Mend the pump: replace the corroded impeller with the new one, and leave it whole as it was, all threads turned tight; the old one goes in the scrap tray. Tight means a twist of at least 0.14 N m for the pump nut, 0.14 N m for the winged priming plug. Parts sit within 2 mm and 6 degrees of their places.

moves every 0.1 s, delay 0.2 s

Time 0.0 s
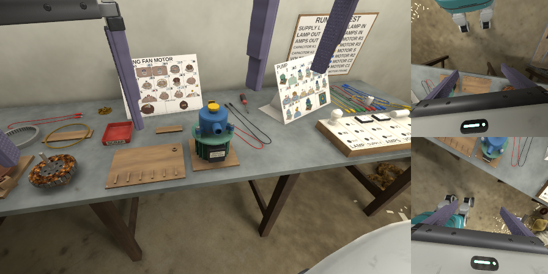C540 R533528324500600500589500546128e597481291 L462537298500600500411500454128e412483243 E472540

hold
B501500504
B502500514
B504500528
B506500541
R498500500 L498500500 B507500552
B508501561
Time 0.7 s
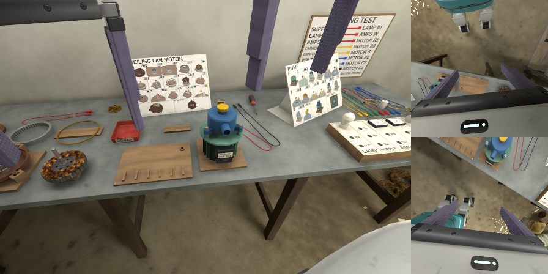C539 R533528324500600500589500546128e597481291 L462537298500600500411500454128e412483243 E472540

R499500500 B509501568
B510501572
B510500572
B510500570
B509501565
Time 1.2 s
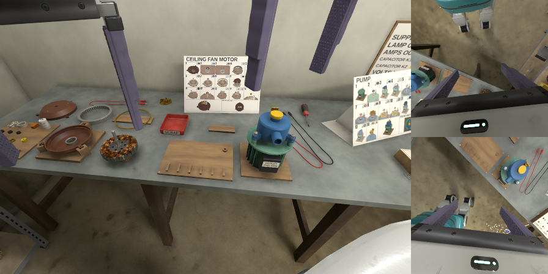C540 R533528324500600500589500546128e599481288 L461537298500600500411500454128e413483245 E472540

B508501558
B507500548
B505500537
B503500524
B502500510
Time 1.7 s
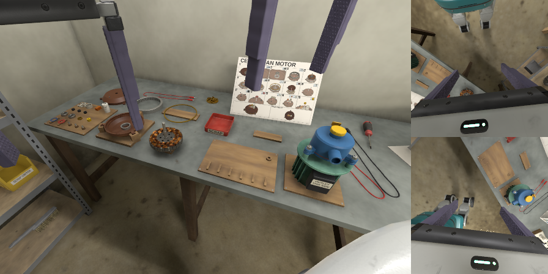C540 R533528324500600500589500546128e597481291 L461537298500600500411500454128e412483243 E472540

R502500499 L501500500 B505500501
R502500500 B512500498
B522500498
L499501502 B531500499
B540500499
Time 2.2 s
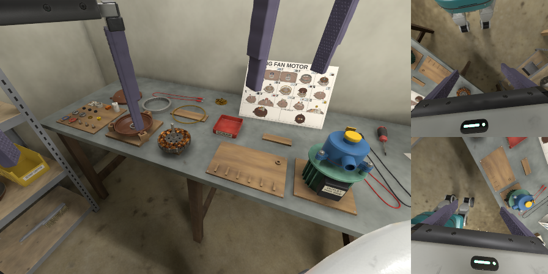C539 R533528324500600500589500546128e597481291 L462537298500600500411500454128e411483244 E472540

B547500498
B553500497
B558500497
B562500497
B565500497
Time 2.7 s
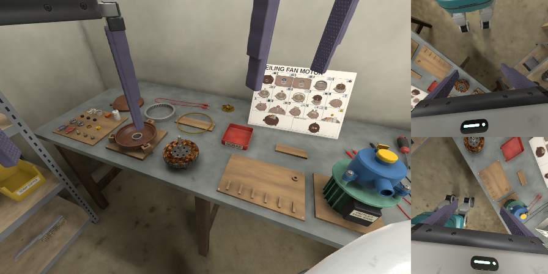C539 R533528324500600500589500546128e597481291 L462537298500600500411500454128e412483243 E472540

B567500497
B567499497
B565499496
B563500496
B559500497
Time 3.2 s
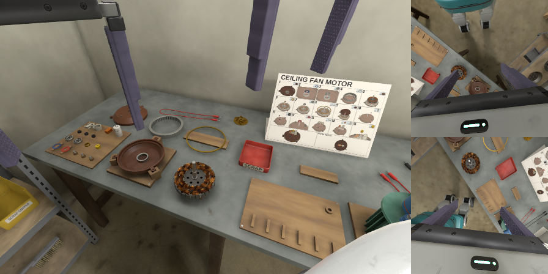C540 R533528324500600500589500546128e597481291 L462537298500600500411500454128e412483243 E472540

B554500498
B548500498
B540500498
B532500498
B524500499
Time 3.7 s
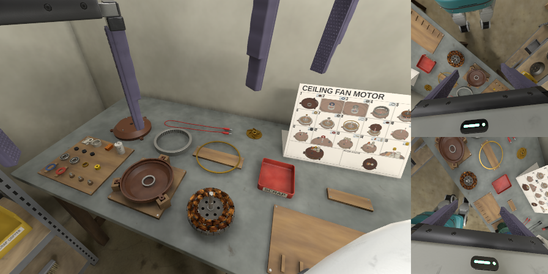C540 R533528324500600500589500546128e597481290 L462537298500600500411500454128e412483243 E472540

B515500499
hold
B500500497
B500500492
B500500486
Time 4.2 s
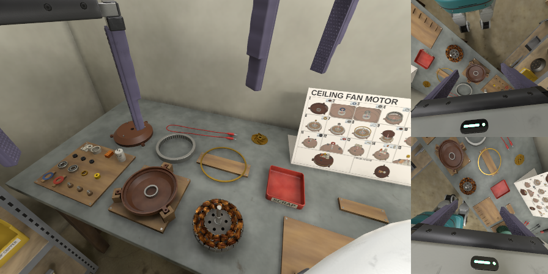C540 R533528324500600500589500546128e597481291 L462537298500600500411500454128e412483243 E472540

B500500480
B501500474
B501500468
B500500462
R501500500 B500500457
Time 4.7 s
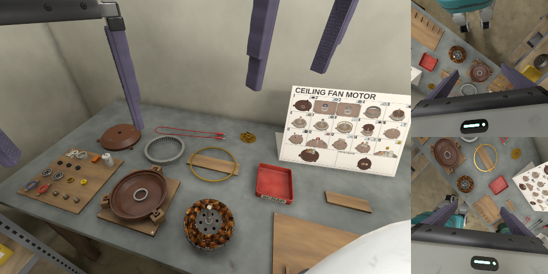C540 R533528324500600500589500546128e596481292 L462537298500600500411500454128e412483242 E472540

B500500453
L501500500 B500500448
B500500444
B500500439
B500500435
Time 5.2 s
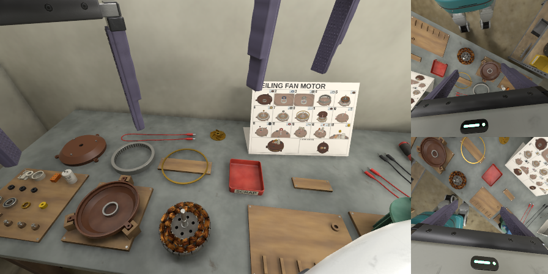C540 R533528324500600500589500546128e598481291 L462537298500600500411500454128e412483243 E472540

B500500432
B500500429
B500500425
R501500500 B500500423
B500500421
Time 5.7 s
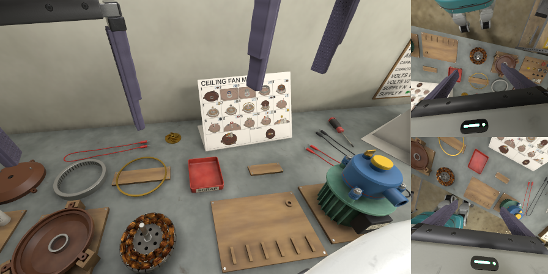C540 R533528324500600500589500546128e598481291 L462537298500600500411500454128e412483243 E472540

B500500419
B500500418
B500500418
B500500417
B500500417
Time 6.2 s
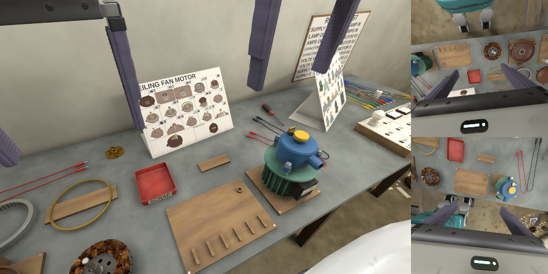C540 R534528324500600500589500546128e598481291 L462537298500600500411500454128e412483243 E472540

B500500417
B500500418
B500500419
B500500421
B500500423
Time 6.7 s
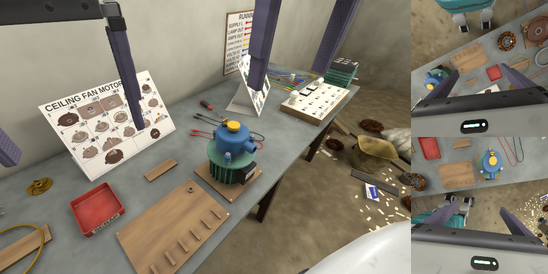C540 R534528324500600500589500546128e598481291 L462537298500600500411500454128e412483243 E472540

B500500426
B500500429
B500500432
B500500435
B500500439
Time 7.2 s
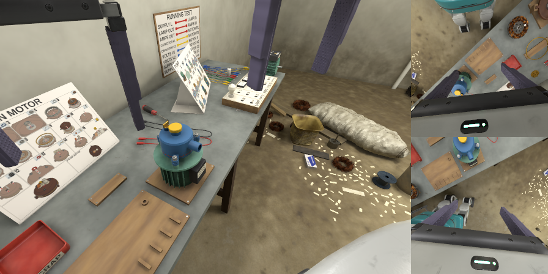C540 R534528324500600500589500546128e596482293 L462537298500600500411500454128e411483241 E472540

B500500444
R499500500 B500500449
B500500453
B500500458
B500500463
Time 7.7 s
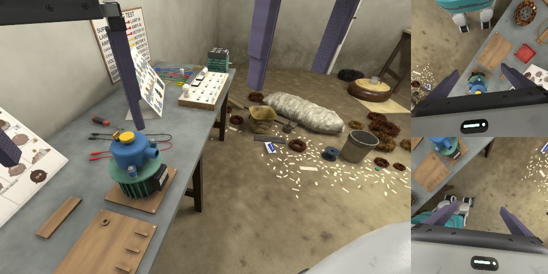C540 R533528324500600500589500546128e598481291 L462537298500600500411500454128e412483243 E472540

B500500469
B500500474
B500500480
R499500500 L499500500 B500500486
B500500492
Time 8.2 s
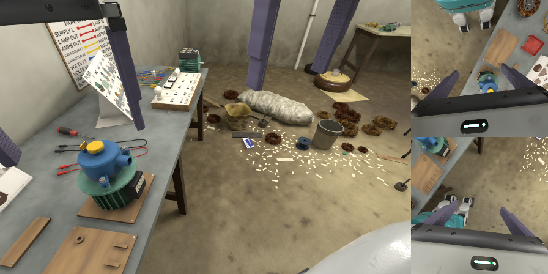C540 R533528324500600500589500546128e597481291 L462537298500600500411500454128e412483243 E472540

hold
hold
hold
E510499
E531498
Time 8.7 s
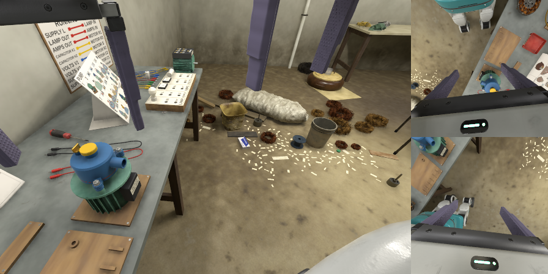C540 R533528324500600500589500546128e597481291 L462537298500600500411500454128e412483243 E472540

E562497
E594495
E621494
E640492
E649492
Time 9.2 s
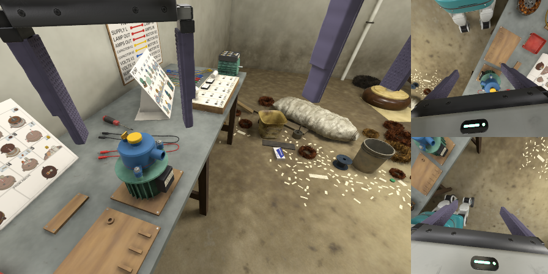C538 R564528306500600500599500511128e612482252 L487537307500600500401500489128e421484274 E493539

E648492
E636493
E615494
E586495
E552497
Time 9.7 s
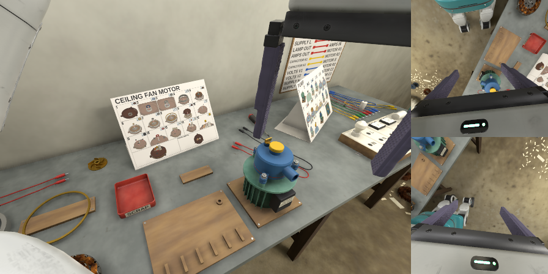C536 R597529240500600500579500439128e594482168 L543538294500600500421500561128e473485316 E538537

hold
hold
hold
hold
hold
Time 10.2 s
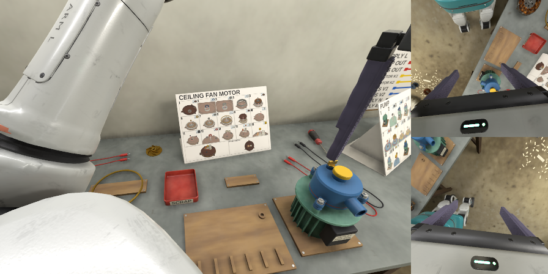C535 R597529222500600500567500425128e581482152 L554538285500600500433500575128e489485320 E548536

hold
L492502509500498500466
L483504520501497500500
L474507532501495500500
L468508540501493500500e462507524
L464509544501492500500e457509523
L462510545502492500500e456513521
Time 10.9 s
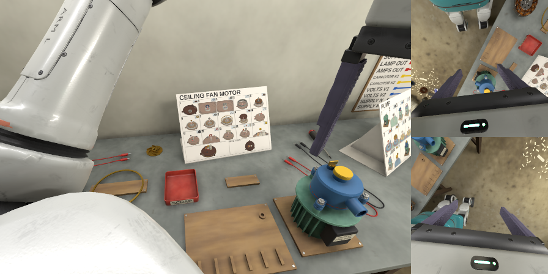C535 R597529222500600500567500425128e581483152 L543541298500600501428499569094e476487329 E548536

L462510545502492501500e457516519
L462509546502492501500e458518516
L462510546501492500500e458520513
L462510546501492500500e459522510
L462510546502493501500e462523507
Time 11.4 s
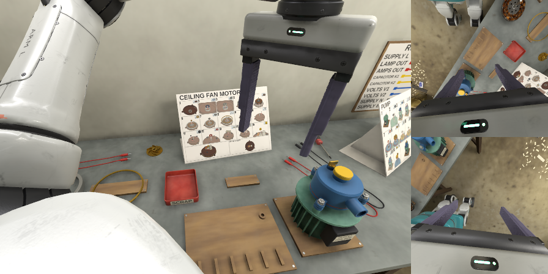C535 R597529222500600500567500425128e581483152 L524546321501600504419498558094e451497339 E548536

L462510546502493501500e464524504
L462509546502492500500e466524502
L462509546502492500500e469524500
L462509546503492500500e473522498
L463509546503492500500
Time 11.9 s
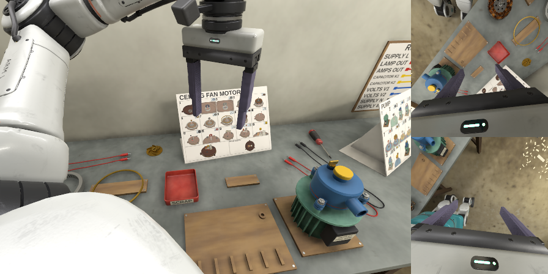C535 R597529222500600500567500425128e581483152 L503551347501600505411498546094e430511341 E548536

L463509547502492500500
L462510547502492501500
L462510547502492501500
L462509547503492500500
L462509547503492500500
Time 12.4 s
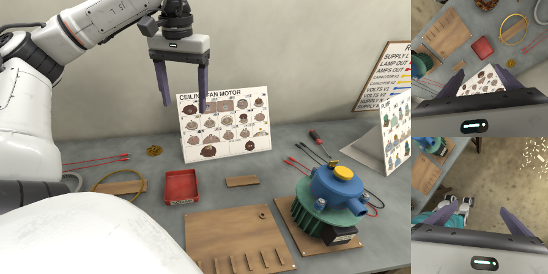C535 R597529222500600500567500425128e581482152 L480558375500600508405498530094e419523340 E548536

L462509547502492500500
L463511547502492499500e496502498
L463513546503492500500
L464516546503492500500
L465522545503492499500
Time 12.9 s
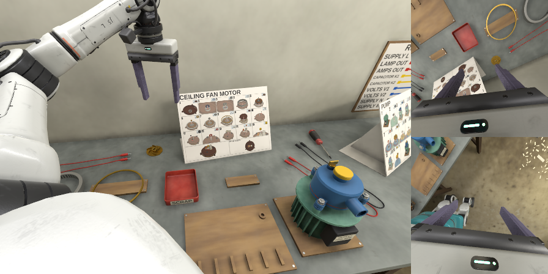C535 R597529222500600500567500425128e581483152 L459564400501599511401499515094e416527339 E548536

L467528542503491499500
L470534538503491500500
L476542532503494500500
L482550525
L489555516
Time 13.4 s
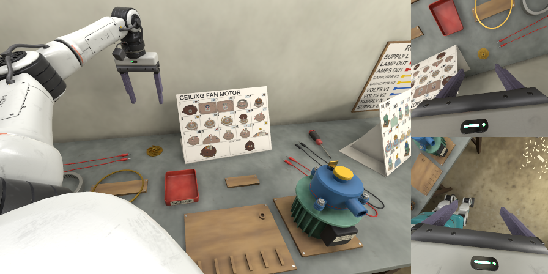C535 R597529222500600500567500425128e581483152 L443579420500599513400500501094e420528341 E548536

L496557509
L500558505
L501558503
L502556501
L502550501
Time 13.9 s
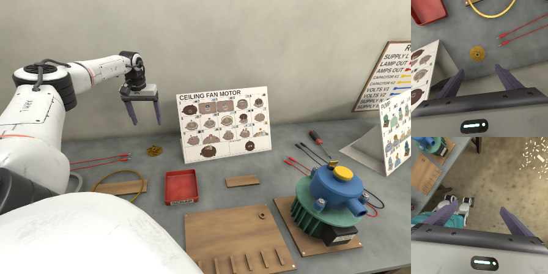C535 R597529222500600500567500425128e581483152 L439611425500599514400500500094e423536343 E548536

L501537501
L501524501
L501511501
L501503500
hold
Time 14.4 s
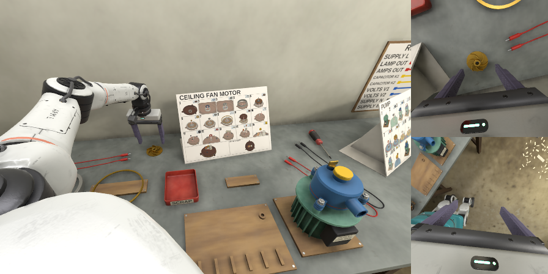C535 R597529222500600500567500425128e581483152 L439632426500599515400500500094e428542345 E548536

hold
L502508499499500500500
L503515498
L503516498499500501500
L501514499
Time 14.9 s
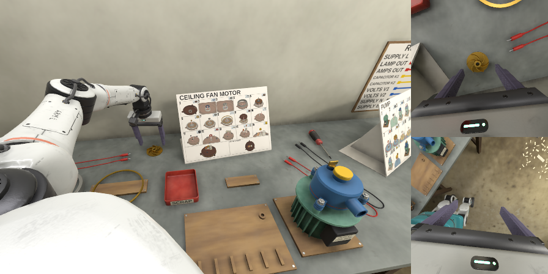C535 R597529222500600500567500425128e581483152 L440635425500599514400500500094e429543346 E548536

L500513500
L500512500
L500507500
hold
hold
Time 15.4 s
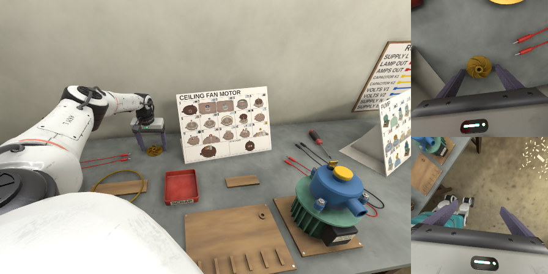C535 R597529222500600500567500425128e581483152 L440642425500599513400499500094e433547347 E548536

L501501500500500500460
L501501500500500500460
L500501500500500500460
hold
L499501500500500500460
L499501500500500500490
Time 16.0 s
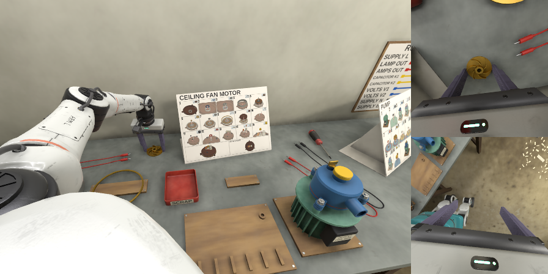C535 R597529222500600500567500425128e581483152 L440642425500599513400500500075e432547347 E548536

L499501500500500500490
L499501500500500500490
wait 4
L499489501
L499477501
L501466500
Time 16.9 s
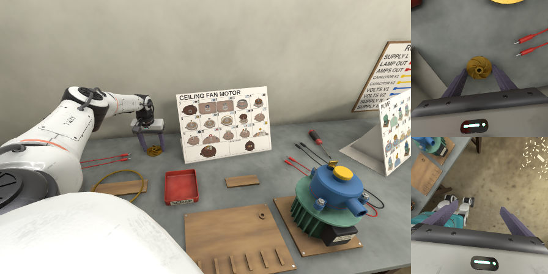C535 R597529222500600500567500425128e581483152 L440640425500599513400500500075e431546346 E548536

L501459499
L500451500
L500444500e489481494
L501441499e492482496
L501441499e496485498
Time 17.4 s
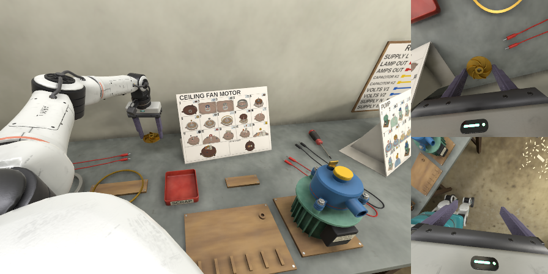C535 R597529222500600500567500425128e581483152 L440616425500599513400500500075e423536344 E548536

L504442496e498486499
L508442492
L516446484
L524453477499499500500
L531462469497497500500
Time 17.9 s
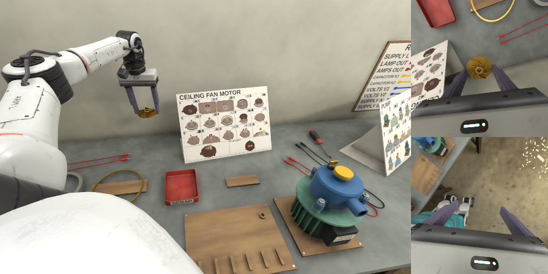C535 R597529222500600500567500425128e581482152 L444584421500599514400500500075e420529341 E548536

L537471463496496499500
L540480460496496499500
L542487458496496499500
L543493457496496499500
L543498456496496499500e505494502
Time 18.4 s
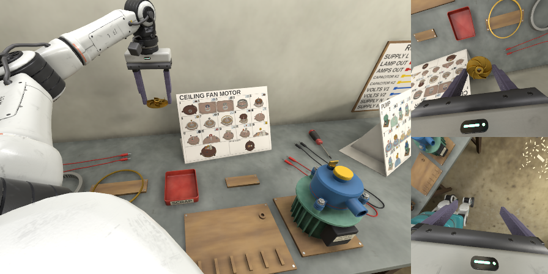C535 R597529222500600500567500425128e581482152 L465569399500600509400500492075e418527340 E548536

L544500455496497499500e506492502
L544500455497497499500e510491504
L544500455496496499500
L543501456496496499500
L541501458496497500500
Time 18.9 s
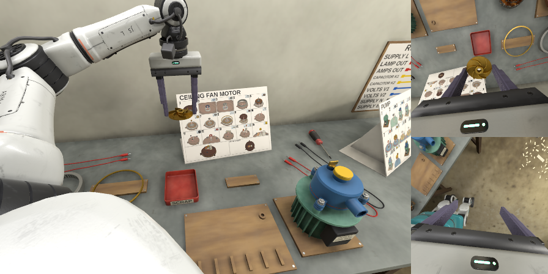C535 R597529222500600500567500425128e581482152 L486568377500600505401500485075e422523342 E548536

L538501461497497500500
L529501470497498499500
L519501480497499499500e511492502
L510501490498499499500e506493500
L504500496
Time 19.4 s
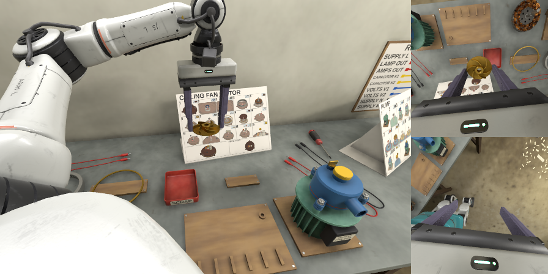C535 R597529222500600500567500425128e581483152 L503569359499600500402499480075e431518344 E548536

hold
hold
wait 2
B500500496
B500500487
B500500475
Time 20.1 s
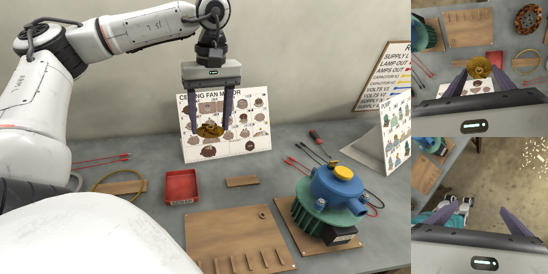C535 R597529222500600500567500425128e581482152 L504569359500600500402500480075e432517344 E548536

B500500462
R500500499 L501499500 B500500451
R500500498 L502499500 B500500441
B500500434
B500500429
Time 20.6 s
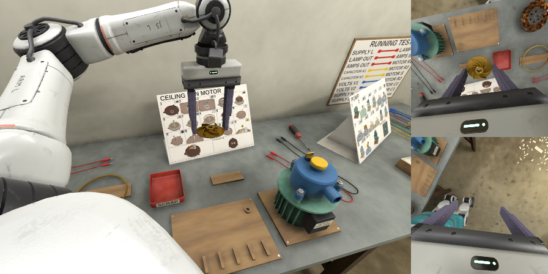C535 R597529222500600500567500425128e581483152 L504569359500600500402500480075e432517344 E548536

B500500427
B500500428
B500500431
B500500436
B500500443
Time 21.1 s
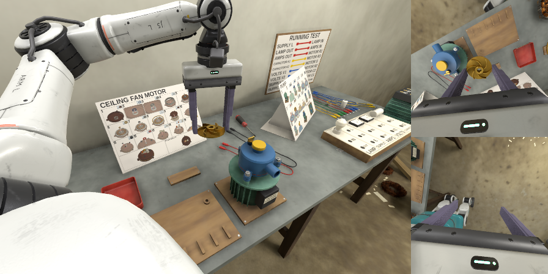C535 R597529222500600500567500425128e579483149 L504569359500600500402500480075e436517346 E548536

B500500452
B500500463
R500500501 L499500500 B500500476
B500500490
L498500500 B504500499
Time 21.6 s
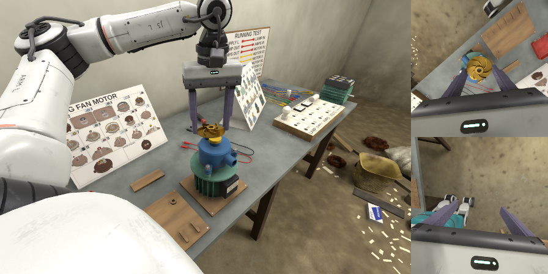C535 R597529222500600500567500425128e580483151 L504569359500600500402500480075e433517345 E548536

B511500501
B520500500
R502501502 B530500500
B538500500
L501500501 B545500501
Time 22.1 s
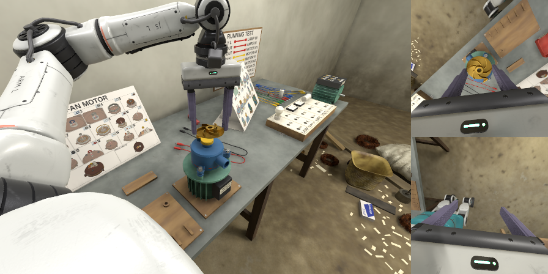C535 R597529222500600500567500425128e581483152 L504569359500600500402500480075e432517344 E548536

B552500501
B558500501
B562500501
B564500501
B566500501
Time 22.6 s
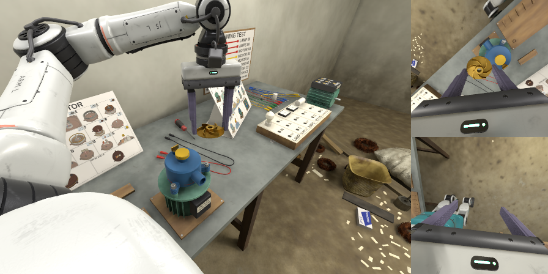C535 R597529222500600500567500425128e581482152 L504569359500600500402500480075e432517344 E548536

B567500501
B567500501
B565500501
B562500501
B557500501
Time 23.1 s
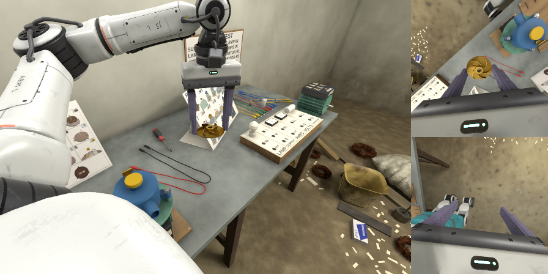C535 R597529222500600500567500425128e583482154 L504569359500600500402500480075e434517346 E548536

B552500500
B546500500
B538500501
B530500501
B522500500
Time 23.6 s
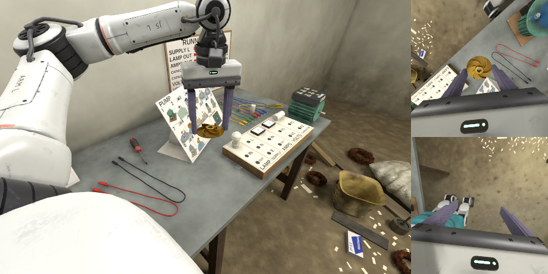C535 R597529222500600500567500425128e582482153 L504569359500600500402500480075e433517345 E548536

B513500500
hold
B500500505
B499500512
B499500519
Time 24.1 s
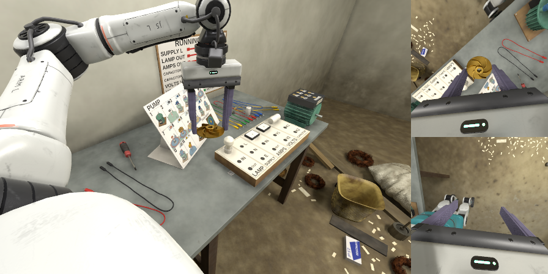C535 R597529222500600500567500425128e581482152 L504569359500600500402500480075e431517344 E548536

B499500526
L499499500 B499500533
B499500540
B499500546
R500500501 B498500551
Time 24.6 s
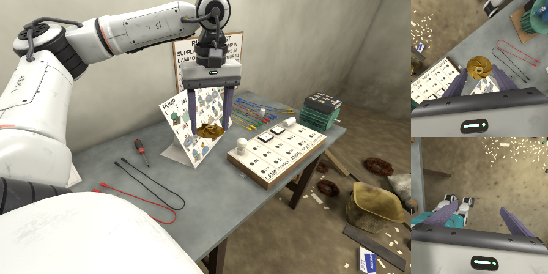C535 R597529222500600500567500425128e582482154 L504569359500600500402500480075e429517343 E548536

L499500500 B498500557
B497500562
B497500567
L500499500 B497500571
B497500574
